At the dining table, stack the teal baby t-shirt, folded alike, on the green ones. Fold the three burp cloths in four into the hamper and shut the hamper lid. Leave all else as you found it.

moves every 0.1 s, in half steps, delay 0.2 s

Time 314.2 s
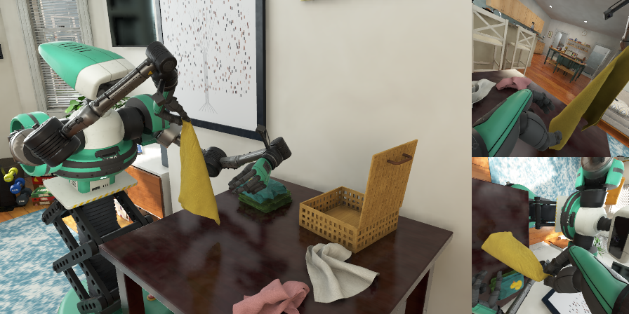C518 R464557509557564551418542539000t513540625i525549625m507550626r490543556l478542551e390559465 L497611515414550487490509599042t515482625i524425625m506425625r490460566l478461560e477620596

L476502510504488503500t500490498i500504499m500504499r500500498l501500498
L469502513504486503500t500499500i500501500m500501500r499500500l501500500
L465502514504486503500t500495499i500503500m500503499r500500499l500500499
L463502514504484503500t500503501i500500501m500500501r500500501l500500501
L465502512504484503500t500497500i500501500m500502500
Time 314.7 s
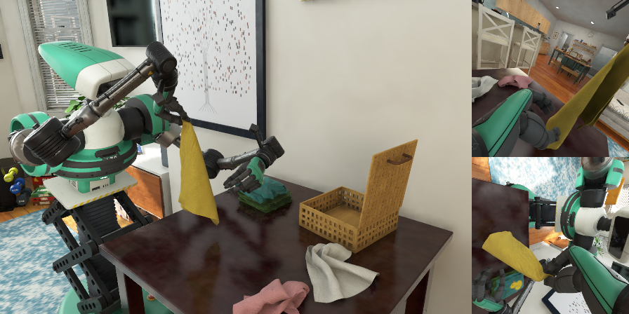C518 R464557509557564551418542539000t513540625i525549625m507550626r490543556l478542551e390559465 L493611516415549482483507598032t515475624i523428625m506428625r490460565l479461559e473625602

L465500512504484503500t500503501m500500501
L465502512503486505500
L467502512503486505500
L474502512504488503500
L481502507504492501500
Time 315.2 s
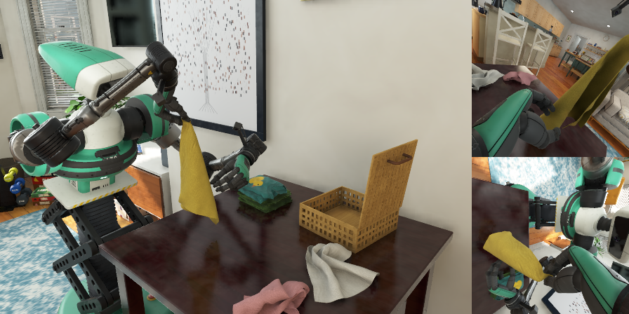C518 R464557509557564551418542539000t513540625i525549625m507550626r490543556l478542551e390559465 L484610519417548471469503595032t515476624i523429625m506429625r490460566l479461560e466631613

L489502502
hold
hold
hold
hold
